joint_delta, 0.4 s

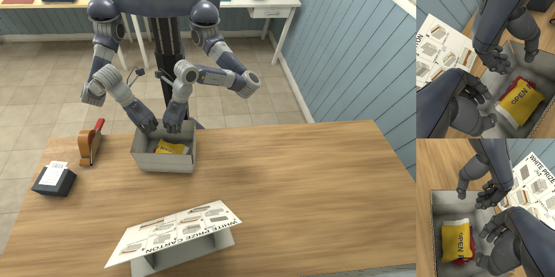R joints 13 58 -43 95 57 -102 8, 458 0 1073, -20 0 -98, 63 77 -13, 26, tips 15 26 124, 21 67 125, 4 67 125, -13 67 122, -28 69 109. L joints 38 73 -66 106 67 -93 35, 458 97 1073, -20 0 -98, -89 42 18, 25, tips 15 -27 124, 21 -67 125, 4 -67 125, -12 -67 122, -28 -69 109. Torso joints 631. Base. Camera 958 232 1745, -54 1 -84, -3 100 3

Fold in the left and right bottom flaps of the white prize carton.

R538463510529521519436491t500503500i500495500m500496500r500495500l500496500 L511488501487518521417528t500517500i500483500m500485500r500482500l500484500 B500500500
